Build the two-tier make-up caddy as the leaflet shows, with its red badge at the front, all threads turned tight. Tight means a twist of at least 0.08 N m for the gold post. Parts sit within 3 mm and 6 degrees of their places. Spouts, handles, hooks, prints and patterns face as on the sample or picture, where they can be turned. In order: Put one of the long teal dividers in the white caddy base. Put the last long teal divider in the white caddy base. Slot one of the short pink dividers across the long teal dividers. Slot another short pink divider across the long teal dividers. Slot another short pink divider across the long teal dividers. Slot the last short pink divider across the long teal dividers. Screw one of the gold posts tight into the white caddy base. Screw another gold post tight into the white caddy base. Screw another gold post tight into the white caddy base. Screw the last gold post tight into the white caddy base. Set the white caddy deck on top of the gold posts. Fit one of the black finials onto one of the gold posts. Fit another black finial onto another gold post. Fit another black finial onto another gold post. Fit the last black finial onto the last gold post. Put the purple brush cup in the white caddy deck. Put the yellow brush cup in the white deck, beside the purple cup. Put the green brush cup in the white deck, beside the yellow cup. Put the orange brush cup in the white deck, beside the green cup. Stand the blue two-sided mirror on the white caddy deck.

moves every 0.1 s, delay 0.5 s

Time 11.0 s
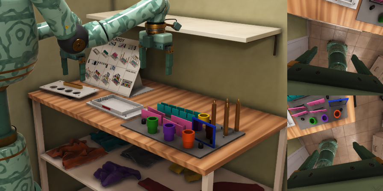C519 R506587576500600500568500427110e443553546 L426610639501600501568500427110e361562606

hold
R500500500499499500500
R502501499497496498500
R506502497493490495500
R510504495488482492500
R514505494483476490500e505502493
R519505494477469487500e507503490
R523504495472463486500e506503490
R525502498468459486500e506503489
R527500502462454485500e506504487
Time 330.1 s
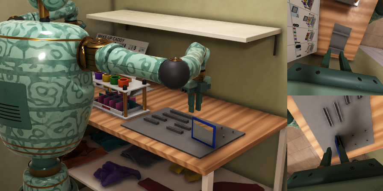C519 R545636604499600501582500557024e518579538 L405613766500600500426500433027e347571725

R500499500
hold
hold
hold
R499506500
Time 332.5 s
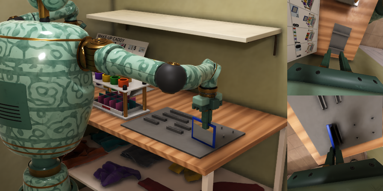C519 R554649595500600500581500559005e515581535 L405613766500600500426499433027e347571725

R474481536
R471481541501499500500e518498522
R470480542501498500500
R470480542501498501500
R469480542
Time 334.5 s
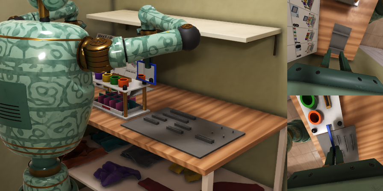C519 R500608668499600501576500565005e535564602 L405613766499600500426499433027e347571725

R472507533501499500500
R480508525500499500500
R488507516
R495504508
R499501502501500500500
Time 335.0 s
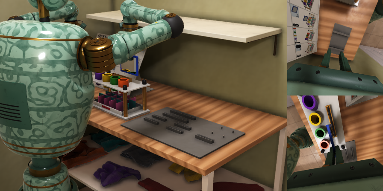C519 R481605691499600500575501567005e523558630 L405613766500600500426499433027e347571725

R500499499
hold
hold
hold
R501500499
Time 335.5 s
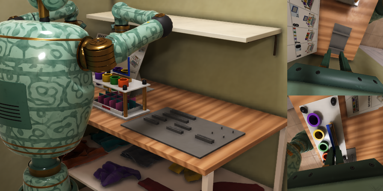C519 R473609702500600500574500567005e513560642 L405613766500600500426499433027e347571725

R501501499502500501500
R500502499503500502500
R500502498503500503500
R500502498502500502500
R500502499
R500503499
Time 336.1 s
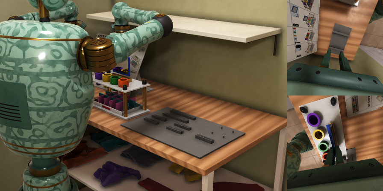C519 R473609701500600500574500567005e514560642 L405613766500600500426499433027e347571725

R501503498
R501503497
R500503498
R500504500499500499500
R499504501498500498500
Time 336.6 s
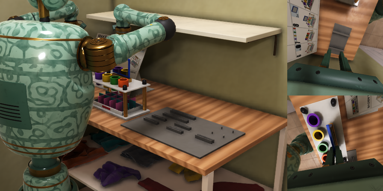C519 R473611701497600504574500567005e516563640 L405613766500600500426499433027e347571725

R499504501498500498500
R498503500498500498500
R499504500
R499504500500500499500
R499503500
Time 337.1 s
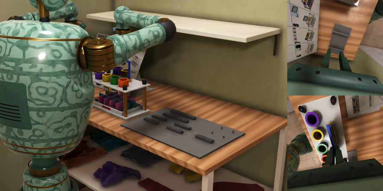C519 R473613701497600503574500567005e517564640 L405613766500600500426499433027e347571725

hold
hold
R500500499500500500512
hold
hold
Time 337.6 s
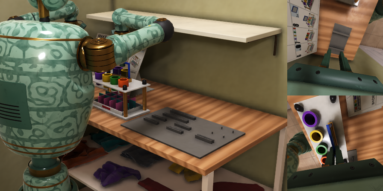C519 R473616701500600501574499567005e515564642 L405613766500600500426499433027e347571725

hold
hold
hold
hold
hold
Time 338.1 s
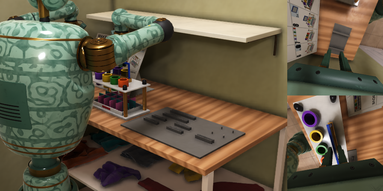C519 R473616701501600500574499567017e514564642 L405613766500600500426499433027e347571725

hold
hold
hold
R500491500
R500482499
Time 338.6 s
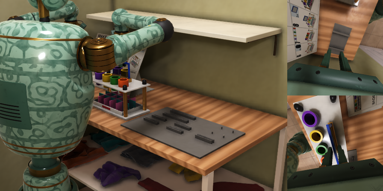C519 R473616701500600501574499567017e514564642 L405613766500600500426499433027e347571725

R503477496
R508478492500500500540
R519482485500500500540
R530487477499500500535
R537491471
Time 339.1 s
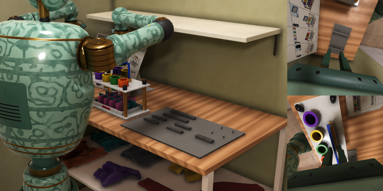C519 R473613701500600501574499567017e514564642 L405613766500600500426499433027e347571725

R540493470
R542495469
R541496469
R538496471
R534496475
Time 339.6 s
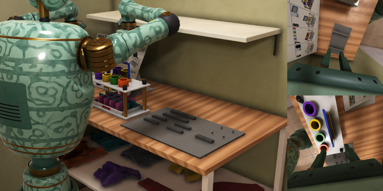C519 R483604693500600500574500567059e519557634 L405613766500600500426499433027e347571725

R525497481
R517499487
R508499494
hold
hold
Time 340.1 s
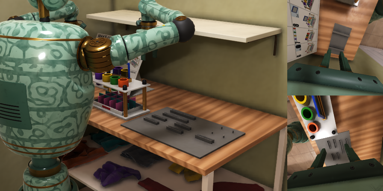C519 R504601677500600501574500567059e531559613 L405613766500600500426499433027e347571725

hold
R500500499
hold
hold
hold
